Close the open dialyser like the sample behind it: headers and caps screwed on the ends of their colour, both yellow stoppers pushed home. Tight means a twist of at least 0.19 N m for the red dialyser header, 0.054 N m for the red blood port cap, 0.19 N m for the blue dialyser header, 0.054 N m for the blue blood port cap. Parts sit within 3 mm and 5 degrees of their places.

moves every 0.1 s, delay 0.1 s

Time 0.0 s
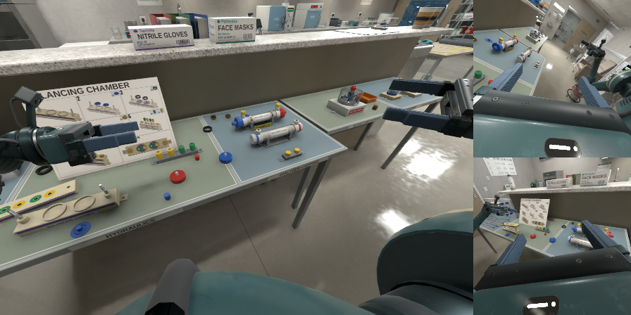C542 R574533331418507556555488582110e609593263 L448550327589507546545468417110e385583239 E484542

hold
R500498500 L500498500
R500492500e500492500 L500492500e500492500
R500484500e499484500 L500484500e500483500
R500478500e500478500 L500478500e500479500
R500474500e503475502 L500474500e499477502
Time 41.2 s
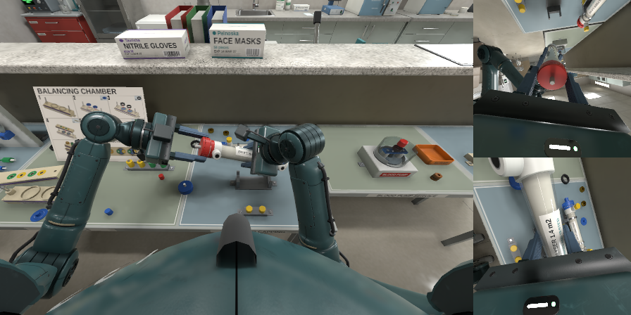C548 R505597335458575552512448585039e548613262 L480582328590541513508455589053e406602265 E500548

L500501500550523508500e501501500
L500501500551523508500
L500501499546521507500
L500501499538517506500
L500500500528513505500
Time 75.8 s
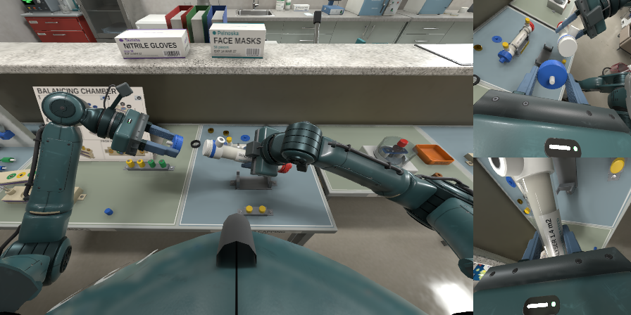C548 R505597335458575552487551415039e597580289 L462580330583554511523484404053e403599268 E500548

L519495500492496492500
L512503501
hold
L500501500500500500500
hold
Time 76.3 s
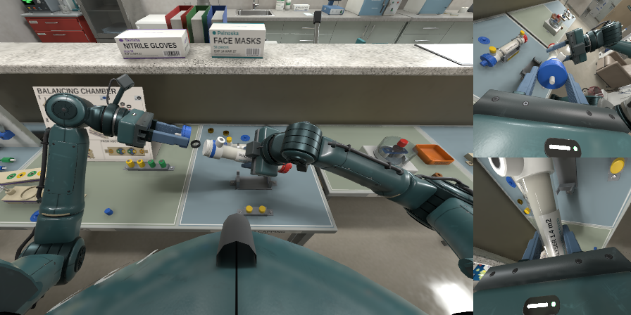C548 R505597335458575552487551415039e597580289 L469574329590543512528466410053e408601269 E500548

hold
hold
L507505497498498500500
L514511494496497499500
L518513494496498499500
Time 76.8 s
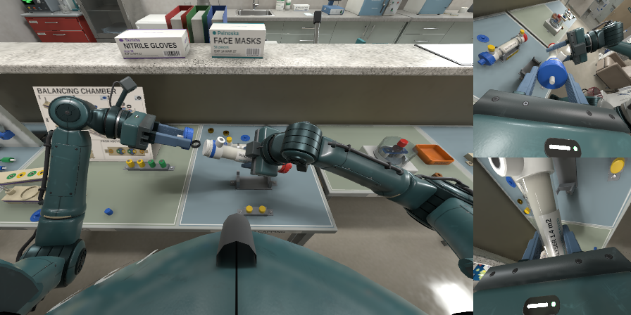C548 R505597335458575552487551415039e597580289 L471576328590543513530464411053e408602268 E500548

L517512496497498500500
L513509498498499500500
L509505500
L507504501
L506503501
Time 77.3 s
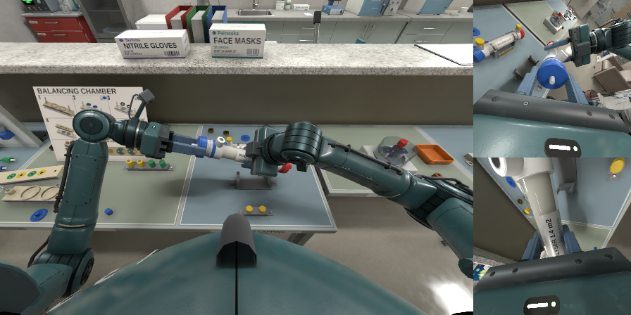C548 R505597335458575552487551415039e597580289 L478581327590543513531460414053e412605265 E500548

hold
L502501500
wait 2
L502500499522510503500
L502500499544520507500e500500500
L502501499552524508500
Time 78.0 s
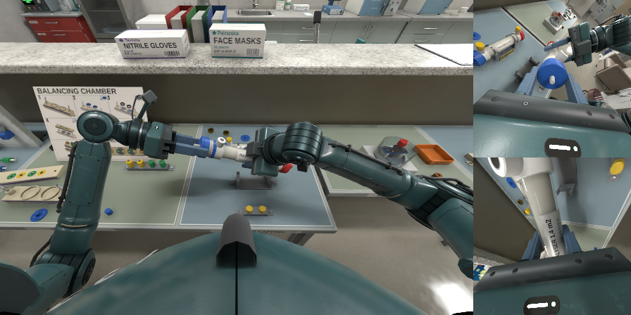C548 R505597335458575552487552415039e597580289 L479582327590542513527472408053e412605265 E500548

L502501500553525508500
L502501500553525508500
L501500499553525508500
L501500499553525508500e499499500
L502500499553525509500
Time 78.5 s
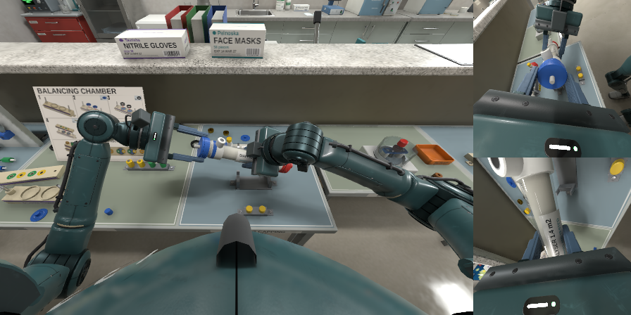C548 R505597335458575552488552415039e598580289 L479582328590542513481564426053e410604265 E500548

L502501499553525509500
L501501499552525508500
L501501499553525508500
L501501499553525509500e500499501
L501501499553525509500
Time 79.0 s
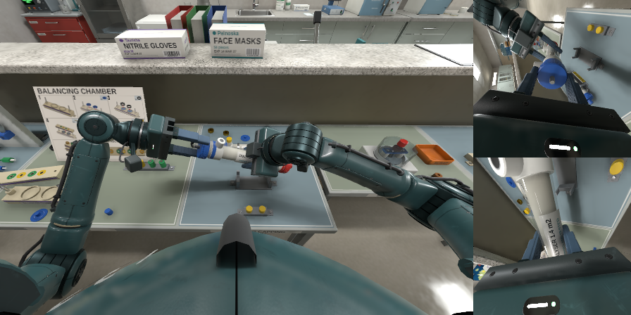C548 R505597335458575551488552415039e597580289 L479582328590542513456586526053e409604264 E500548

L501501499552525509500
L501501500553525509500
L501501500553524508500
L500501500552524508500e500501499
R499498500 L500501500553524508500
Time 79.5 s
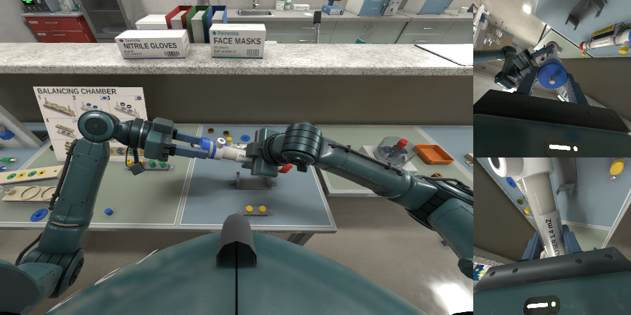C548 R505598335459575552488552415039e597580289 L480582327590542512481512597053e408603265 E500548

L500501500553524508500
L500501500552524508500
L501501500552524508500
L501501500553524508500
L500501500553524508500e501501499
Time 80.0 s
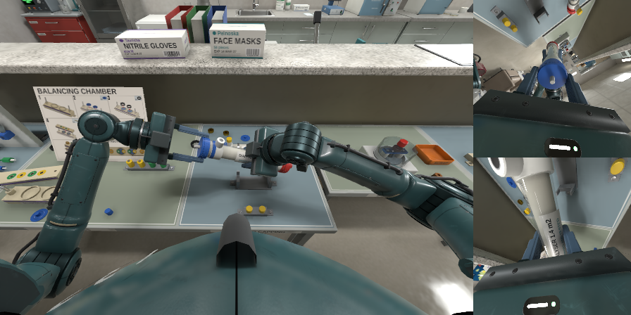C548 R505597335459575552488552415039e597580289 L480582327590542512527425561053e407602265 E500548

L500501500552524508500
L500500500552524508500
L501500500548522507500
L501500500530514504500
L501500500511505502500
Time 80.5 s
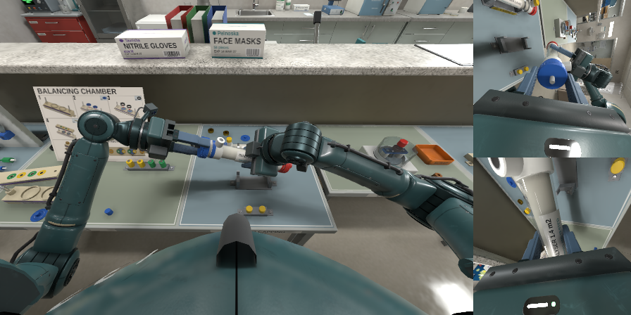C548 R505597335459575552487552415039e597580289 L479582327590543513544420459053e406602265 E500548

hold
hold
L500501500500500500510
hold
hold
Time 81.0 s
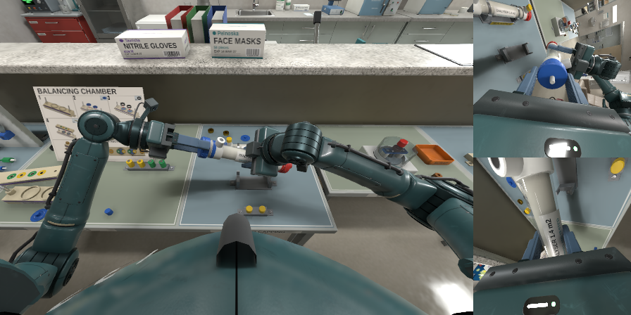C548 R505597335458575552487551415039e597580289 L479582327589543513543425449054e406602265 E500548

hold
L500499500496498499500
L500499500478489496500
L500500500458480494500e503502500
L500500499450477493500
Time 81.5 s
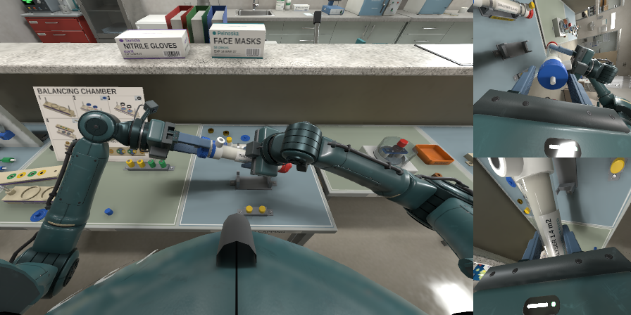C548 R505597335458575552487551415039e597580289 L480582327590542513544418464063e406602265 E500548

L500500500448476492500
L500500500448476492500
L500500500449476492500
L500500500448476493500e503502500
L500500500447476493500
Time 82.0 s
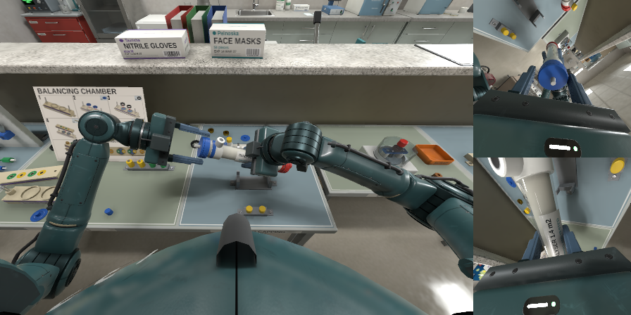C548 R505597335458575552487551415039e597580289 L480582327590542513525428565063e407602264 E500548

L500500500448476492500
L500500500448476492500
L500500499448475492500e503502500
L500500500448475493500
L500500500448476492500
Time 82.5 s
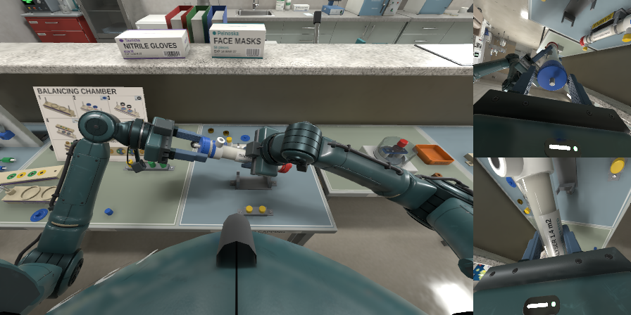C548 R505597335458575552487551415039e597580289 L480582327590543513478517596063e408603265 E500548

L500499500448476492500
L500500500448476492500e504502500
L500500500448476492500
L500500500448476492500
L500500500448476493500
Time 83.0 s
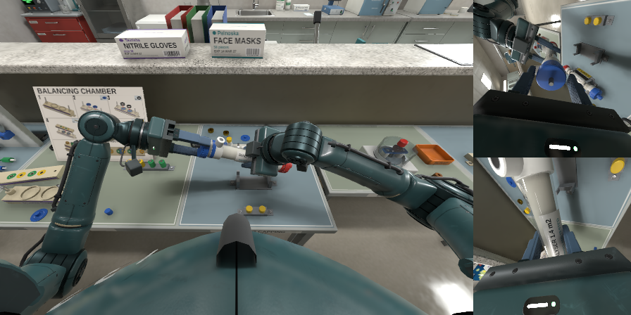C548 R505597335458575552487551415039e597580289 L480582327590542513456587520063e409604265 E500548

L500500500448476492500e505502500
L500500500452477493496
L500500499470486496500
L500500499490495498496
L500500500
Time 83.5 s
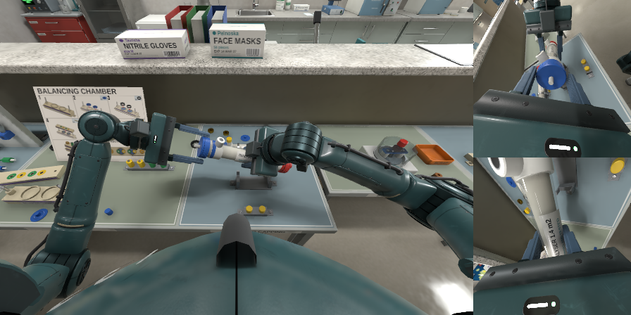C548 R505597335458575552487551415039e597580289 L480582327589543513476570433059e411604265 E500548

L500500500500500500496
R500499500500500501500
L500500500500500500496
hold
L500500499504502501496
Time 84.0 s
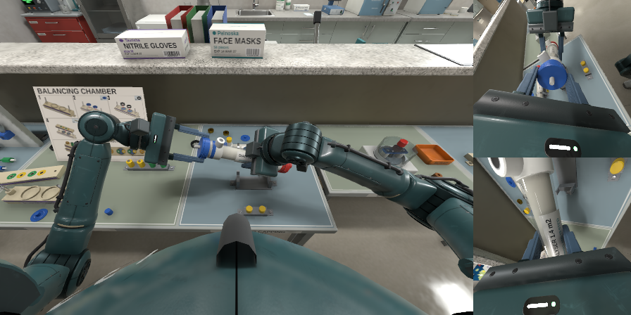C548 R505597335458575551488551415039e597580289 L480582327590542513477570432053e411605265 E500548

L500500499522511504505
L500501500541520507500
L500501500550524508500e499499500
L500501500552525508500
L500500499552525508500
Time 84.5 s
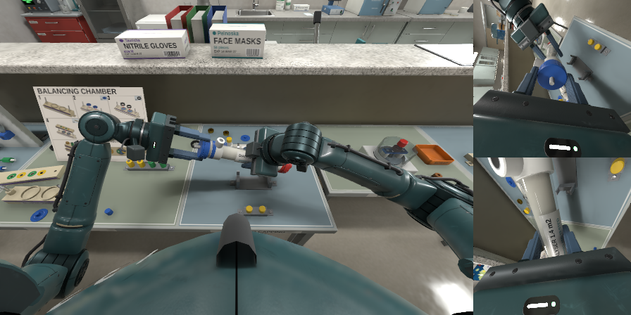C548 R505597335458575551488552415039e597580289 L480582327590542513458591494053e410604265 E500548

L500500499553525508500
L500500500553524508500
L500500500552524508500e500500501
L500500500551524508500
L500500500552524508500
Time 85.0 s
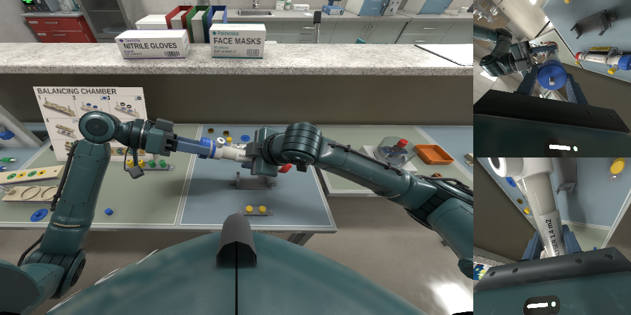C548 R505597335458575552488552415039e597580289 L480582327590542513469540586053e409604265 E500548

L500501500552524508500
R500499500 L500501500552524508500
L500500500553524508500e500500500
L500500499553525508500
L500500499553525508500
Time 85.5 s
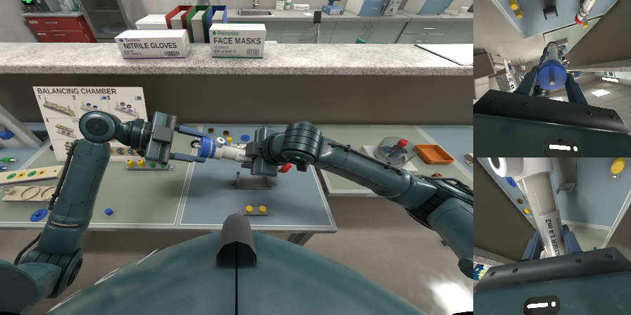C548 R505597335458575551488552415039e597580289 L480582327590543513514445582053e407603265 E500548

L500501500552524508500
L500501500552524508500
L500500499552524508500e501500500
L500500499552525508500
L500501500548523507500
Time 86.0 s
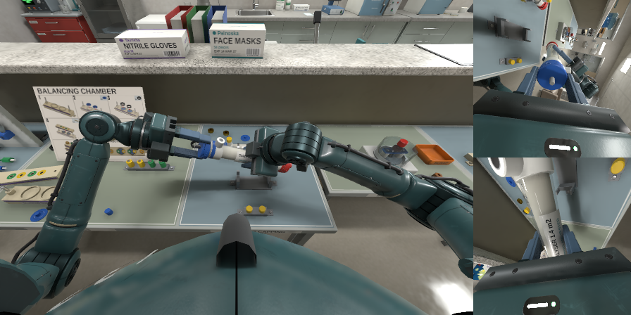C548 R505597335458575551488552415039e597580289 L480582327589543513544411487053e407602265 E500548

L500501500530514504500
L500500499511505502500
hold
hold
L500501500500500500510
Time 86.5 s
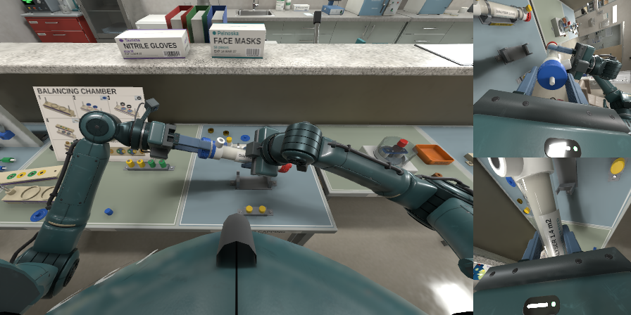C548 R505597335458575551488552415039e597580289 L480582327589543513543426449053e406602265 E500548

hold
hold
L500499500
L500499500496499499500
L500499500478490497500
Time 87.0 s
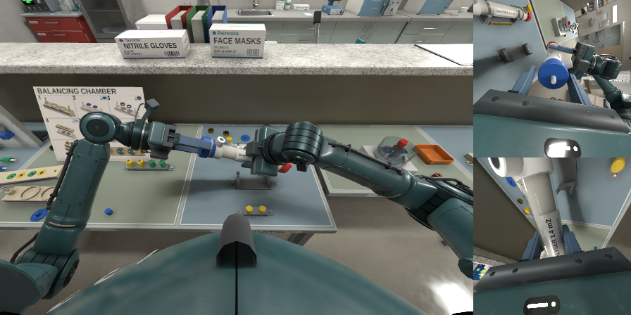C548 R505597335458575552487551415039e597580289 L480582327589543513543425449063e406602265 E500548

L500500500458480494500
L500500500449476492500e504502499
L500500500448476492500
L500500500448476492500
L500500500448476493500
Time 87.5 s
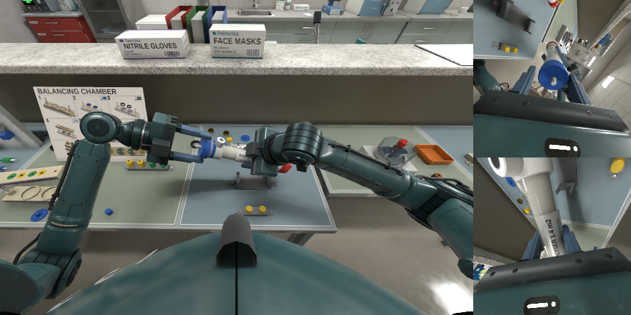C548 R505597335458575551487551415039e597580289 L480582327590543513536414537063e407603265 E500548

L500500500448476493500e503502501
L500500500449476492500
L500500500448476492500
L500500500448476492500
L500500500448475493500
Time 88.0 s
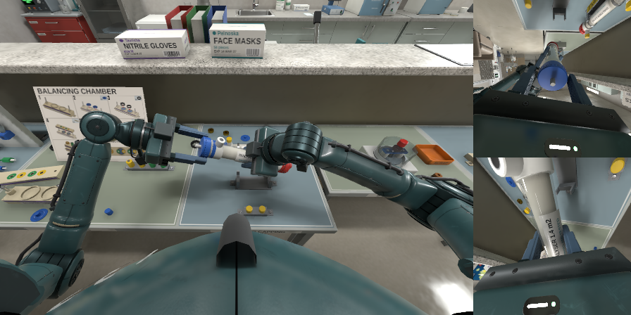C548 R505597335458575551487551415039e597580289 L480582327590542513492487599063e408603265 E500548

L500500500448476493500e504502500
L500499500447476492500
L500500499448476492500
L500500499448475492500
L500500500448475492500
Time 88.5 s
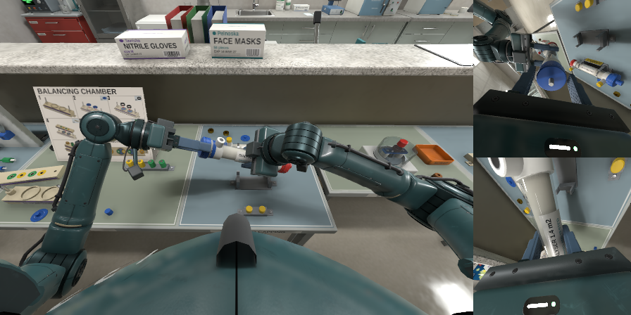C548 R505597335458575551487551415039e597580289 L480582327590543513457574552063e409604265 E500548

L500500500448476492500e505503501
L500500500447476492500
L500499500447476492500
L500500500452477493496
L500500500470486496500
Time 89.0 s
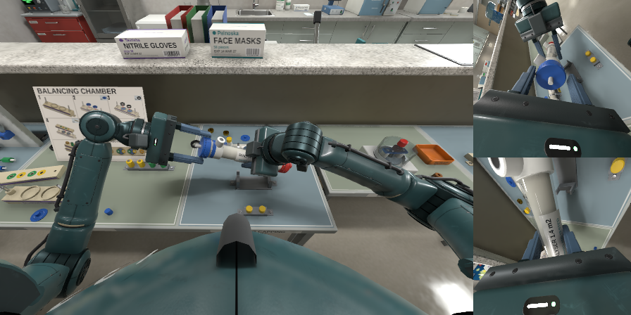C548 R505597335458575551487551415039e597580289 L480582327590543513470580448063e411604265 E500548

L500500500490495498496
hold
L500500499500500500496
hold
L500501500500501500496
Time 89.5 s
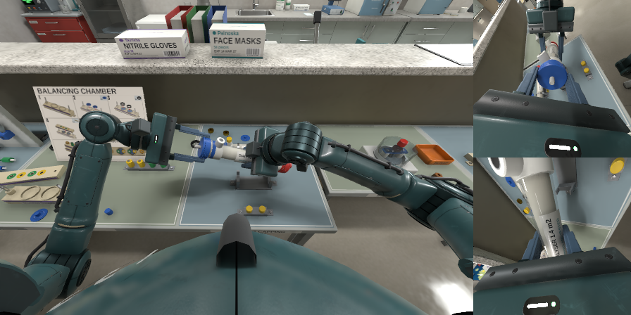C548 R505597335458575551488551415039e597580289 L480582327590542513477570432053e411605265 E500548

L500501500
L500500499503502501496
L500500499522510504505e501500500
L500501499542520507500
L500501500550524508500
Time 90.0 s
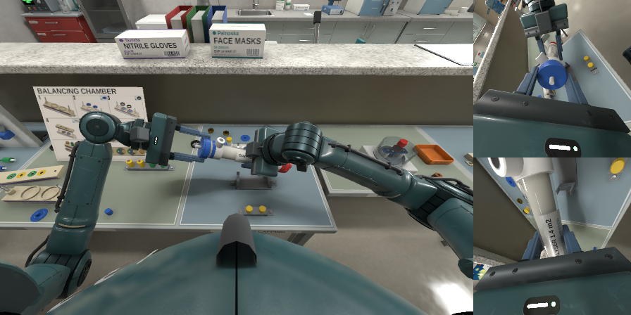C548 R505597335458575551488552415039e597580289 L480582327590542513468582453052e411605265 E500548

L500501500552525508500
L500500499553525509500
L500500499553524509500e499499500
L500501500552524508500
L500501500552525508500
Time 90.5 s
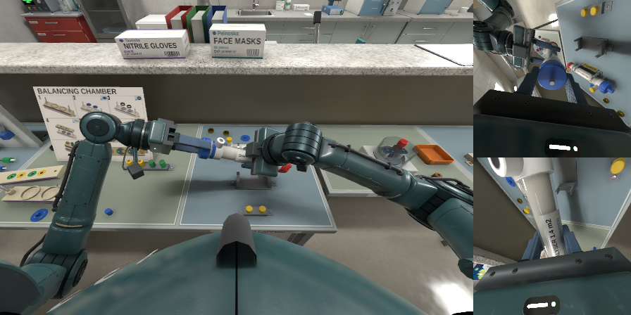C548 R505597335458575551488552415039e597580289 L480582327590542513458571557052e409604265 E500548

L500500500552524508500
L500500499553524508500
L500501499553524508500e499500500
L500501500552524508500
L500500500552524508500
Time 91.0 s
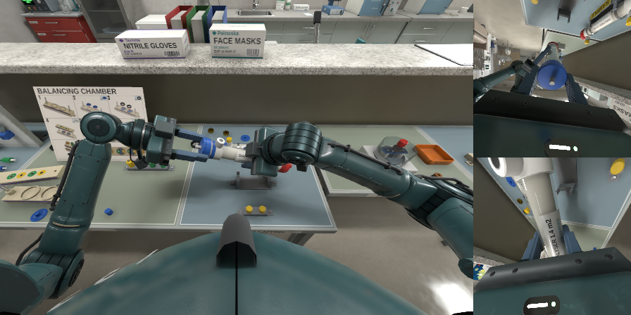C548 R505597335458575551488552415039e597580289 L480582327590542513495481598052e408603265 E500548

L500500500552524508500
L500500500553524508500e500500499
L500500500553525508500
L500501500552524508500
L500501499552524507500
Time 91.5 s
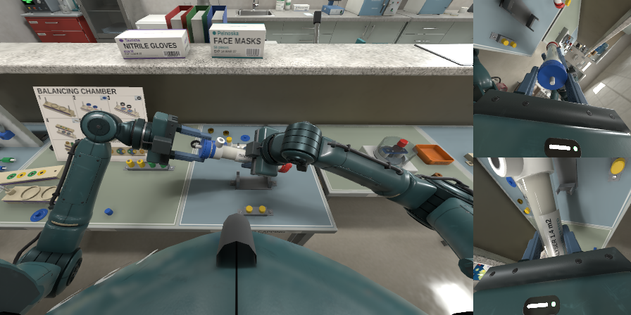C548 R505597335458575552488552415039e597580289 L480582328589543513538412530052e407602265 E500548

L500500499552524508500
L500500500548523507500e501500501
L500500500530515504500
hold
L500500499
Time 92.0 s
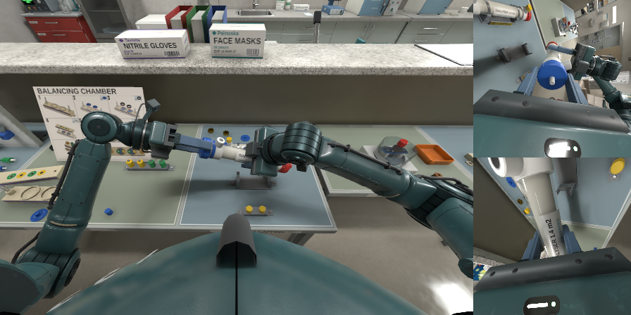C548 R505597335458575552488552415039e597580289 L481582328590543513543426449052e406602265 E500548

L500500499500500500500
hold
L500500500500501500511
hold
hold
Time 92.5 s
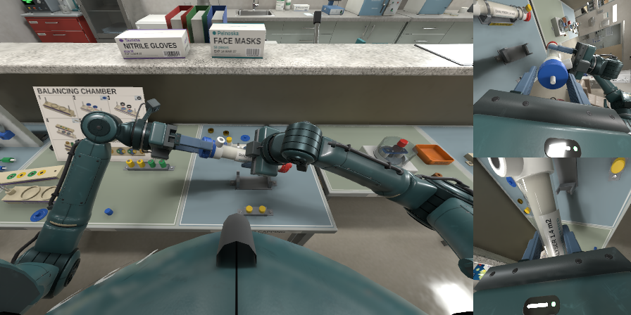C548 R505597335458575552487552415039e597580289 L480582328589543513543426448063e406602265 E500548

hold
L500500500496498499500
L500500500478489497500
L500500500458480494500
L500500500450477492500
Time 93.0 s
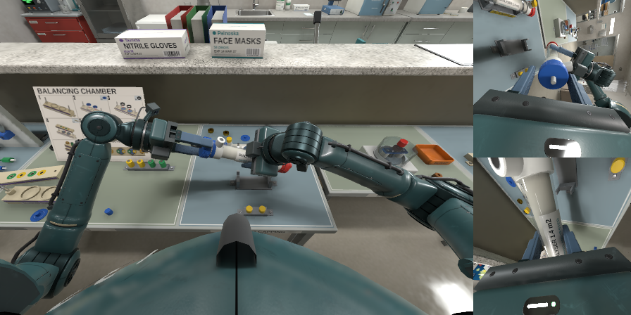C548 R505597335458575551487551415039e597580289 L481582328589543513545415472063e406602265 E500548

L500500500448476492500e503502500
L500500500447476492500
L500500499448476493500
L500500499448476493500
L500500500448475492500e504502500
